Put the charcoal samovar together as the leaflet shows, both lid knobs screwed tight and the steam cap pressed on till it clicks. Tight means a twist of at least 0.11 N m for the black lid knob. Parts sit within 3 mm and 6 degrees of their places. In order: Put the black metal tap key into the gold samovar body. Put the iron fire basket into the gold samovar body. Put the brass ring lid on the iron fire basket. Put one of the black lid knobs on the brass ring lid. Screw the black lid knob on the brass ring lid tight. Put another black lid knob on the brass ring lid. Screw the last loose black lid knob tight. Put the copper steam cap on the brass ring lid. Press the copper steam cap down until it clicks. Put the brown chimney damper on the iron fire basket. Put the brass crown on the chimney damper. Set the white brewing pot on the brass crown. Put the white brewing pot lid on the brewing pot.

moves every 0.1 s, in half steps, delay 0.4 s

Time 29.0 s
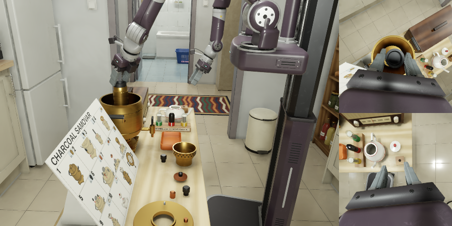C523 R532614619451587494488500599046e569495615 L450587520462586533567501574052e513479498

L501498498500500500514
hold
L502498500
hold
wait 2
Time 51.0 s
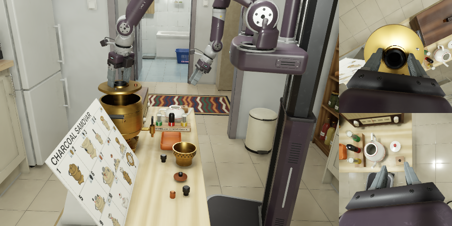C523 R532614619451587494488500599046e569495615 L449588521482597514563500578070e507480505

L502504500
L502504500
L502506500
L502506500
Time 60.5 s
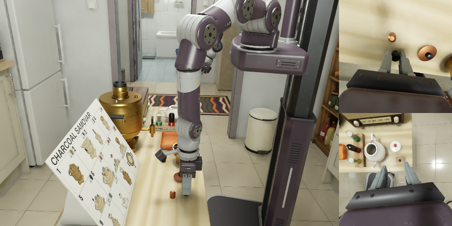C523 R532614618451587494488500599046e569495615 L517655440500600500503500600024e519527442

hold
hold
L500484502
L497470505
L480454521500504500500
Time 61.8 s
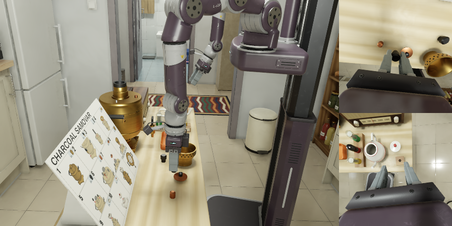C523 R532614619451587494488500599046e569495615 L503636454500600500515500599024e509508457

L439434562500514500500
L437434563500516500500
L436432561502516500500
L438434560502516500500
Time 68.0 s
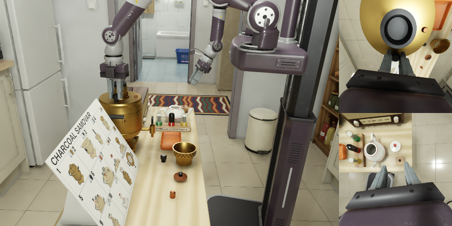C523 R532614619451587494488500599046e569495615 L450597503500600500592500460024e501491499

L504496499502610500500
L502496500502608500500
L502496500502608500500
L502496500500608500500
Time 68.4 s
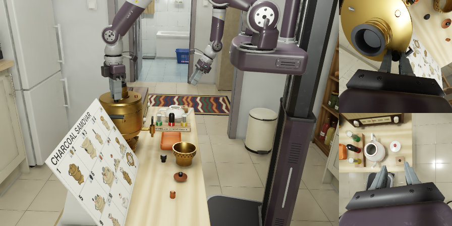C523 R532614619451587494488500599046e569495615 L450597503500600499536499407024e501491500

L502496500500608500500
L502496500502608500500
L502496500502608500500
L502496500502608500500
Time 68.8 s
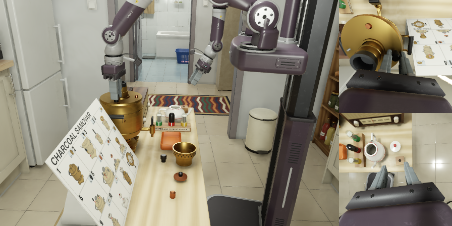C523 R532614619451587494488500599046e569495615 L450597503501600500458500409024e501491499

L502496501500606500500
L502496501500606500500
L502496500502608500500
L502498500502608500500
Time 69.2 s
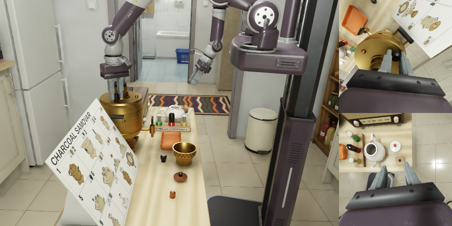C523 R532614619451587494488500599046e569495615 L450597503501600500406500466024e501491499

L502500500502608500500
L502500501502608500500
L504500501500608500500
L504500501500602502500
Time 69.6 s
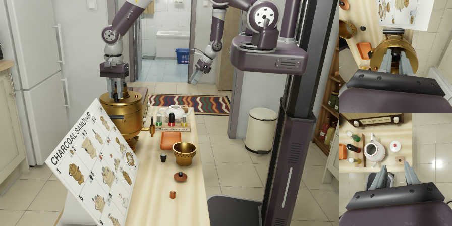C523 R532614619451587494488500599046e569495615 L450597503501600500410501543024e501491499

L502498500500564502500
L502498500500524500500
hold
hold
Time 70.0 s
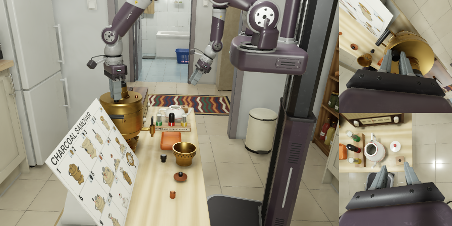C523 R532614619451587494488500599046e569495615 L450597503501600500466501594024e501491500

L502498500500500500510
hold
L502498500500492500500
L502498500500454500500
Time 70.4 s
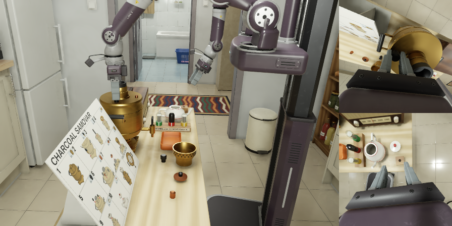C523 R532614619451587494488500599046e569495615 L450597503500600500485500599024e501492500

L502498500500412500500
L502498500500390502500
L502498500500388500500
L504498499500386500500
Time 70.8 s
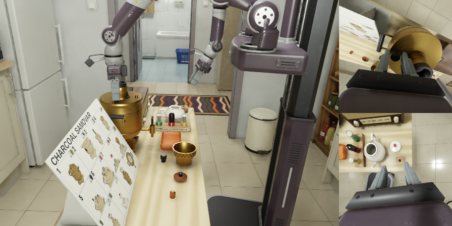C523 R532614619451587494488500599046e569495615 L450597503501600500479500598034e501492500

L502498500498388500500
L502498500498386500500
L502498500500386500500
L502498500500388500500
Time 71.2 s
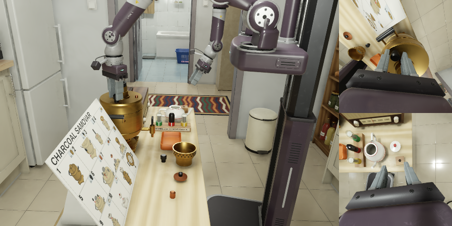C523 R532614619451587494488500599046e569495615 L450597503500600500416500555034e501492499

L502498500500386500500
L502498500500386500500
L502498500500386500500
L502498500500388500500
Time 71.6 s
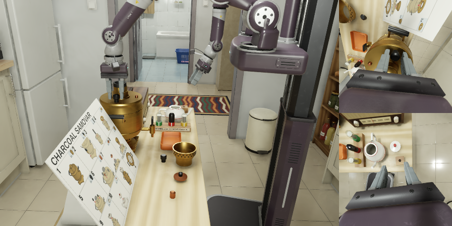C523 R532614619451587494488500599046e569495615 L450597503500600500403500475034e501492499

L502498500500386500500
L502498500500386500500
L502498500498388500500
Re500502500 L502498500498388500500e494496501
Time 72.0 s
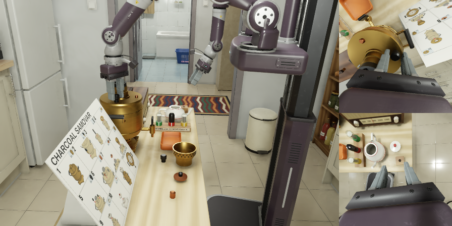C523 R532614619451587494488500599046e569495615 L450597503501600500454500411034e501492499

L502498500500386500500
L504500499500388502500
L502498500500388502500
L502498500500386500500
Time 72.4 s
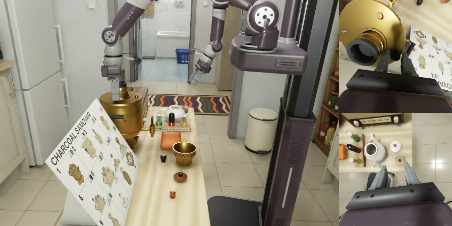C523 R532614619451587494488500599046e569495615 L450597503501600499535499406034e501491500

L502498500500386500500
L502498500500386500500
L502498500500386500500
L502498500498386500500
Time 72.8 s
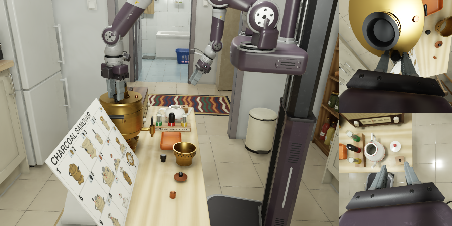C523 R532614619451587494488500599046e569495615 L450597503500600500593500462034e501491499

L502498500498386500500
L502498500500386500500
L502498500500394502500
L502498500499432502500
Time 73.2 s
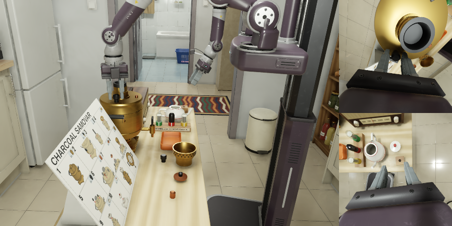C523 R532614619451587494488500599046e569495615 L450598503501600500590499544034e501491500

hold
hold
hold
L502498500500500500485
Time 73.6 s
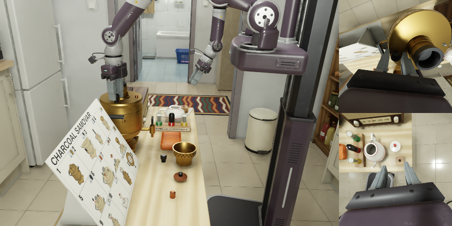C523 R532614619451587494488500599046e569495615 L450597503500600500533500594034e501491500

hold
hold
hold
hold
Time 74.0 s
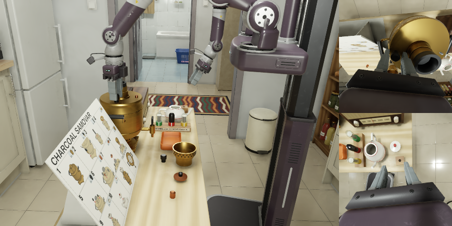C523 R532614619451587494488500599046e569495615 L450597503500600499529501596026e501491500

hold
L502496500502544500500
L502496500502586500500
L502494500500606500500
L504494499500606500500
L504496499502606500500
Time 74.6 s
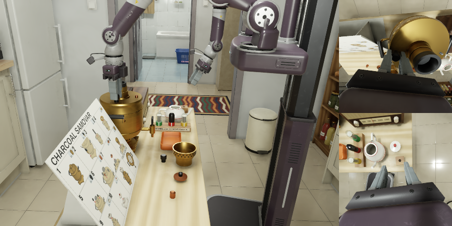C523 R532614619451587494488500599046e569495615 L450597503500600500540500592024e501491500

L504496499502606500500
L502496500502604500500
L502496500500606498500
L504496499500606498500
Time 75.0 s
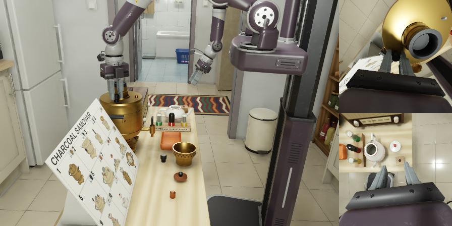C523 R532614619451587494488500599046e569495615 L450597503500600500593500537024e501491500

L504496499500606500500
L504498499502606500500
L504498499502606500500
L502496500500608500500
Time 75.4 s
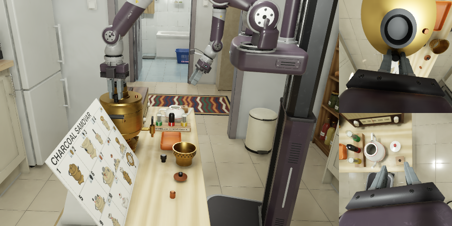C523 R532614619451587494488500599046e569495615 L450597503500600500592500462024e501491500

L502496500500608500500
L502496500500606500500
L504496499500604500500
L504496499500604500500
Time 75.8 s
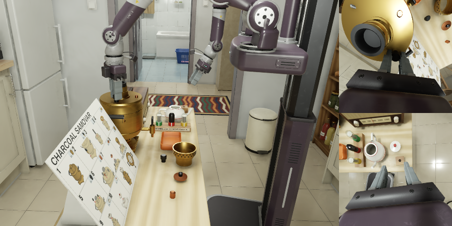C523 R532614619451587494488500599046e569495615 L450597503500600500539500408024e501491499

L502496500502606500500
L502496500502606500500
L502496500500606500500
L502496500500608500500
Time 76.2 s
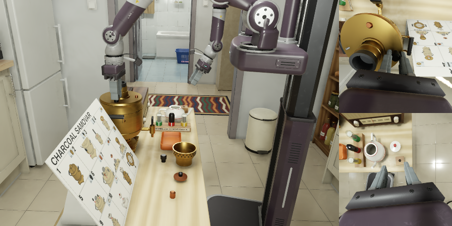C523 R532614619451587494488500599046e569495615 L450597503500600499454500411024e501491500

L502496500502606500500
L502496500502606500500
L502496500502606500500
L502496500500606500500
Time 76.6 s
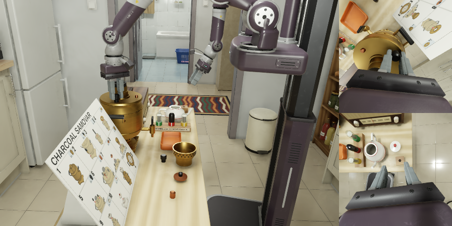C523 R532614619451587494488500599046e569495615 L450597503500600499408500460024e501491500

L502498500500606500500
L502498500500606500500
L502500500502606500500
L502500500502606500500
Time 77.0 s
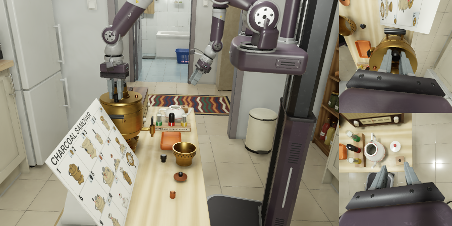C523 R532614619451587494488500599046e569495615 L450597503500600500407501536024e501491499

L502500500500600500500
L502498500500562502500
L502498500500524502500
L502498500500504500500
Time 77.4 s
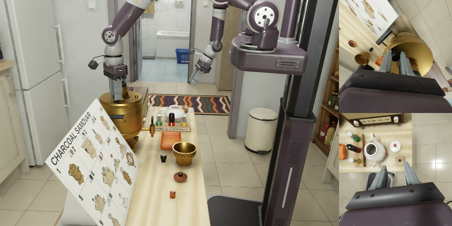C523 R532614619451587494488500599046e569495615 L450598503501600500459500591024e501492499

hold
hold
L502498500500500500510
hold
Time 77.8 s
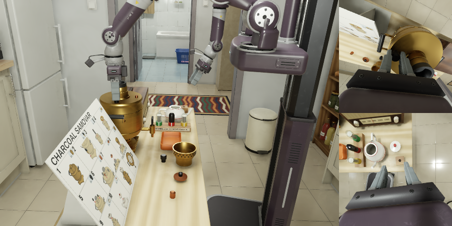C523 R532614619451587494488500599046e569495615 L450598503500600500486500599024e501492499

hold
hold
L502498500500492500500
L502498500500452500500
L502498500500412500500
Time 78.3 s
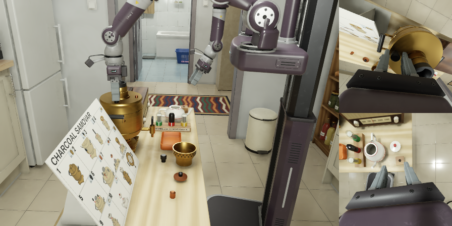C523 R532614619451587494488500599046e569495615 L450598503501600500486500599034e501492499

L502498500498390500500
L502498500498386500500
L502498500500386502500
L502498500500388502500
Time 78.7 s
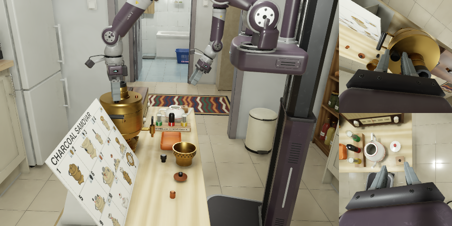C523 R532614619451587494488500599046e569495615 L450598503501600500455500589034e501492499

L504498499500386500500
L502498500500384500500
L502498500500384500500
L502498500500388500500
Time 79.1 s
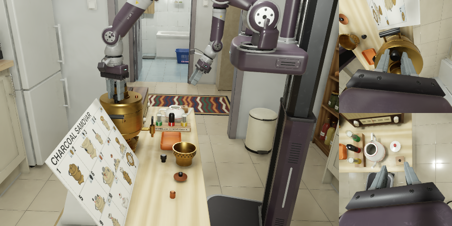C523 R532614619451587494488500599046e569495615 L450598503500600500404500527034e501492499

L502498500500386500500
L502498500500386500500
L502498500500386500500
L502498500500386500500
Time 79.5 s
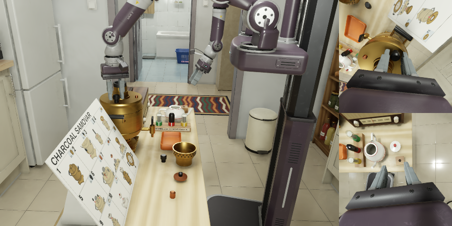C523 R532614619451587494488500599046e569495615 L450598503500600500416500446034e502492499

L502498500500386500500
L504498499500386500500
L504498499500386500500
L502500500500386500500
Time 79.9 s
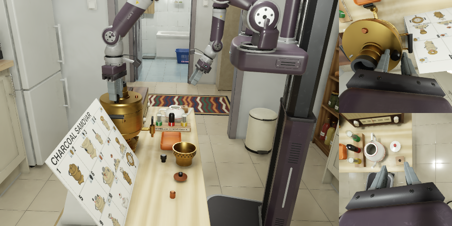C523 R532614619451587494488500599046e569495615 L450598503500600500484500401034e502492499

L502500500500388500500
L502498500500386500500
L502498500500386500500
L502498500500386500500
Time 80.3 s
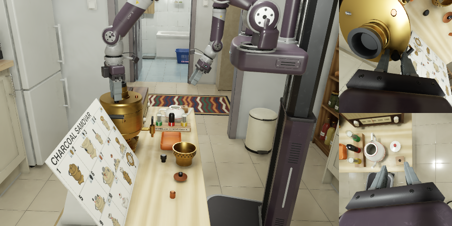C523 R532614619451587494488500599046e569495615 L450598503500600500562500422034e502492499

L502498500500386500500
L502498500498386500500
L502498500498386500500
L502498500499386502500
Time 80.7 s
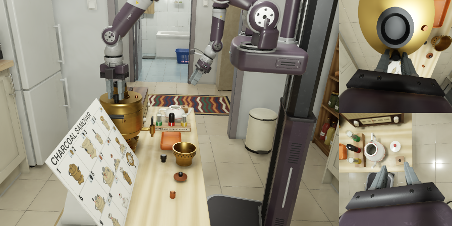C523 R532614619451587494488500599046e569495615 L450598503501600500600499494034e502492499

L502498500500388502500
L502498500500396500500
L502496500500434500500
L502498500500474500500
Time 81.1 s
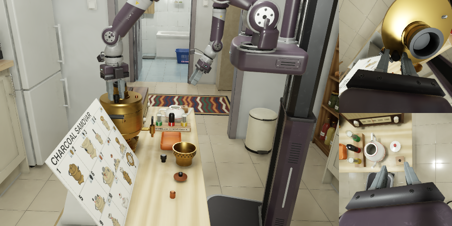C523 R532614619451587494488500599046e569495615 L450598503500600500571500570034e502492499

L502498500
hold
L502498500500500500485
hold
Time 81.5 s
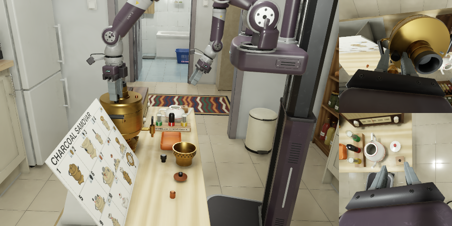C523 R532614619451587494488500599046e569495615 L450598503501600500528500596034e502492499

hold
hold
hold
hold
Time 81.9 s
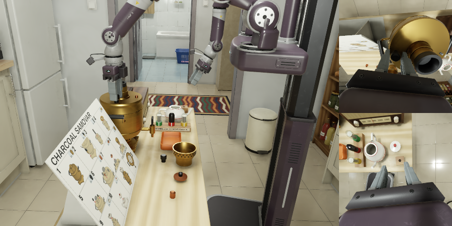C523 R532614619451587494488500599046e569495615 L450598503501600500528500596024e502492499

L502496500500544500500
L502496500500586500500
L502494500500604502500
L502494500500606502500
L502494501502606500500
L502496501501606498500
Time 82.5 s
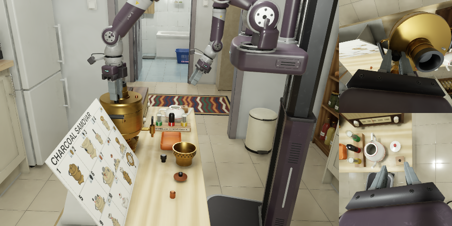C523 R532614619451587494488500599046e569495615 L450598503501600500556500583024e502492499

L504496499502604500500
L504496499502606500500
L504496499500606500500
L502498501500606500500
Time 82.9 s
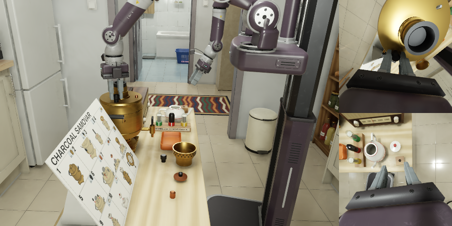C523 R532614619451587494488500599046e569495615 L450597503500600499598500520024e502492500

L502498501502606500500
L502496500502606500500
L502496500500606500500
L502496500500606500500
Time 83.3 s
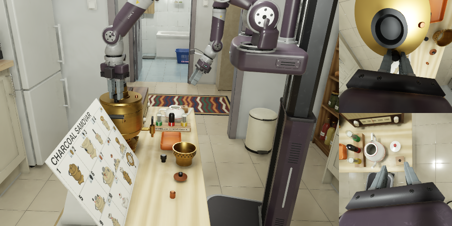C523 R532614619451587494488500599046e569495615 L450597503500600500584500445024e502492500

L502496500500606500500
L504496499502606500500
L504496499502606500500
L502496500500606500500
